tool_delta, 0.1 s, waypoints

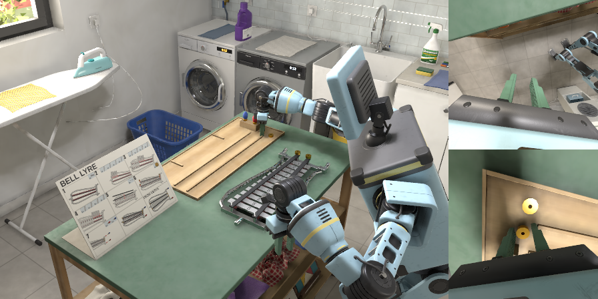R 195 1124 2048, 1 100 0, -18 1 -98, 33. L 177 947 1017, -1 100 1, 89 0 46, 29. Base. Camera 1145, 0 51 86, 100 0 0

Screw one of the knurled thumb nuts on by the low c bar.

R500500500499500502486 L500500500500500501500 B500500500
